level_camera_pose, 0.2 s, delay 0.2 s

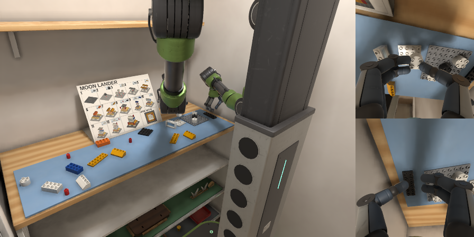R 235 551 1260, 0 100 0, -80 0 -60, 22, tips 0 -20 130, 12 19 131, -12 19 130. L 21 553 1213, 0 100 1, 71 0 71, 14, tips 0 17 130, 12 -15 131, -12 -15 131. Base. Camera 626, 1 44 90, 100 -3 0
R559638565500600500420500440022t500500500i500500500m500500500 L505638553500600501571500571014t500500500i500500500m500500500 B500500500

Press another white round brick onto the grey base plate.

R560638565500600500420500441022m500499500 L507638554500600500571500571000t500493496i500504498m500505498 B500501500
